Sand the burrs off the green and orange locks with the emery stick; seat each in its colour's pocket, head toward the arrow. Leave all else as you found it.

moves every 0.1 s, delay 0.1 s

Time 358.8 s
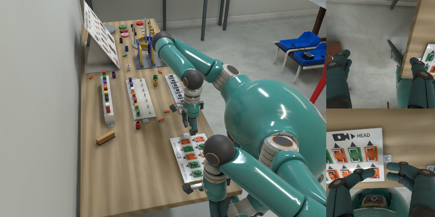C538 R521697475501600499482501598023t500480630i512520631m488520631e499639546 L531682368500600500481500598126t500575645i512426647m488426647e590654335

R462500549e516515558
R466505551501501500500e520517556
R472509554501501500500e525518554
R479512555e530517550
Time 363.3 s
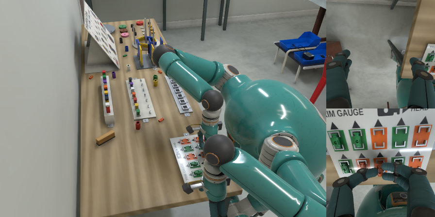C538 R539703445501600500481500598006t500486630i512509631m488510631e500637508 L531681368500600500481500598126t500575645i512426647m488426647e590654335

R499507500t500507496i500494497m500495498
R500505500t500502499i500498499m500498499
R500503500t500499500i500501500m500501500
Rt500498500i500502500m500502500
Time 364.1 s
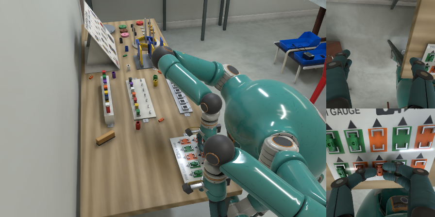C538 R539706445501600500481500598012t500483630i512512631m488513631e499639507 L531681368500600500481500598126t500575645i512426647m488426647e590654335

R500493500i500501499
R499488501500501500500t500498499i500504499m500503499
R494488507500511500500t500493500i500508500m500507500
R488491515500524500500i500507500
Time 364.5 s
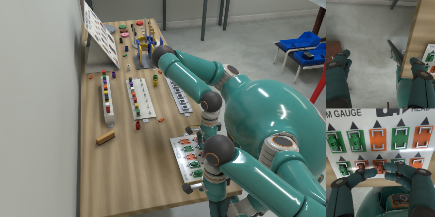C538 R539704445501600500481500598015t500484629i512515631m488515631e500638508 L531681368500600500481500598126t500575645i512426647m488426647e590654335

R482492523500537500500m500505500e495499531
R478491527500545500500e496499536
R476492529500548500500e499497540
R476492529501548500500e499501538
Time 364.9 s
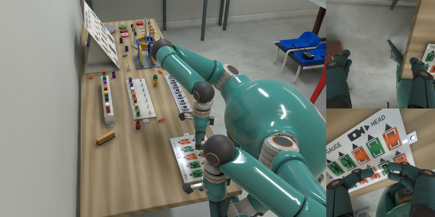C538 R532700454501600500531500595028t500477630i512522631m488522631e498636521 L531681368500600500481500598126t500575645i512426647m488426647e590654335

R476494529501548500500
R475496528501549500500
R476498529500549500500e504505537
R476499529500548500500e504508536
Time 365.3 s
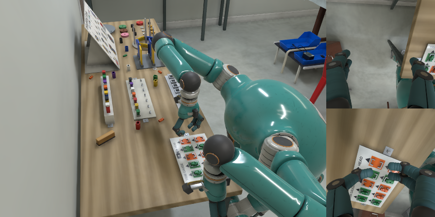C538 R521697467501600500586499551028t500477630i512522631m488522631e499636537 L531681368500600500481500598126t500575645i512426647m488426647e590654335

R476502529501548500500
R476504529501549500500
R476506529501549501500
R476507529500548501500
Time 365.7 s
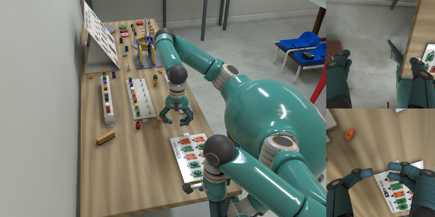C538 R511698479501600500598499481028t500477630i512522631m488522631e502639553 L531681368500600500481500598126t500575645i512426647m488426647e590653335

R476509529500548500500e513505530
R477510529500547500500e513505525
R480508524501540501500e511503521
R485507519501531501500
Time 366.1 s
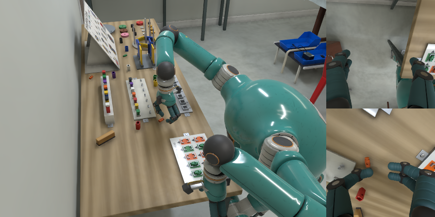C538 R501701492501600500562499422028t500477630i512522631m488522631e507641566 L531682368500600500481500598126t500575645i512426647m488426647e590654335

R492504510500518500500
R497501503
hold
hold
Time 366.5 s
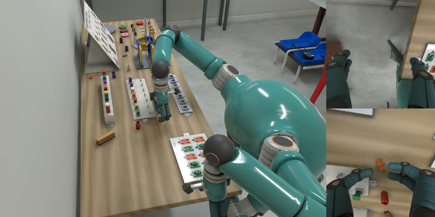C538 R497703497501600500536499407028t500477630i512522631m488522631e509642570 L531681368500600500481500598126t500575645i512426647m488426647e590654335

R502508500
R503516501501500501500t500506500i500496500m500496500
R502515501i500495500m500495500
R501508500t500506500i500495500m500495500
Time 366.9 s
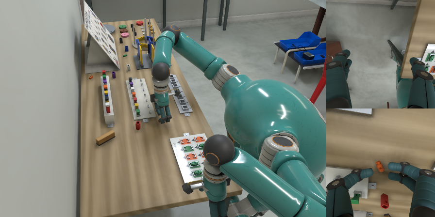C538 R497707497501600500536500407027t500478630i512521631m488522630e509643570 L531681368500600500481500598126t500575645i512426647m488426647e590654335

R500504500i500495500m500495500
Rt500502500i500495500m500495500
R500501500t500502500i500495500m500495500
Rt500503500i500495500m500495500
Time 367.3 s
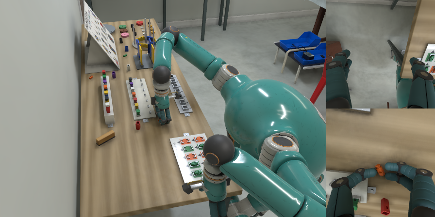C538 R497709497500600501536501407015t500483630i512515631m488516631e508644570 L531681368500600500481500598126t500575645i512426647m488426647e590654335

Rt500504500i500495500m500495500
Rt500504500i500495500m500495500
R500499500t500504500i500495500m500495500
R500493500t500501499i500499499m500499499
